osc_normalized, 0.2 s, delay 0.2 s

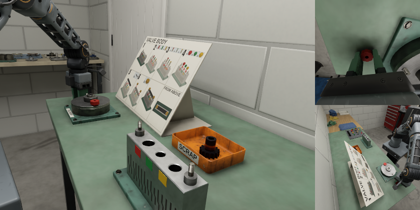R 470 351 23, 0 0 -100, 18 -98 0, 28. Camera 154 -492 297, 62 72 -33, 77 -64 4

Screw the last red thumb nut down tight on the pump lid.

[-0.015, -0.102, 0.165, 0.000, 0.000, 0.000, 0.57]
